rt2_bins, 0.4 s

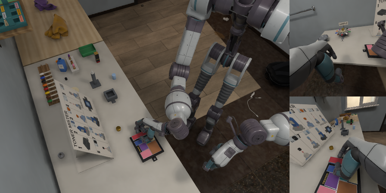R 701 -129 26, 56 -30 -77, -40 -92 6, 10, tips 24 36 134, 26 77 136, 9 55 83. L 629 239 126, 4 -33 -94, -100 -4 -2, 26, tips 24 -26 133, 25 -90 135, 9 -54 93. Base. Camera 1131 241 1166, -47 -36 -81, -62 78 1

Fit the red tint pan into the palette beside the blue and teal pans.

0 128 128 122 129 129 128 255 128 128 128 128 128 128 128 128 128 128 128 128 128 128 128 198 128 128 128 128 128 128 128 128 128 128 128 128
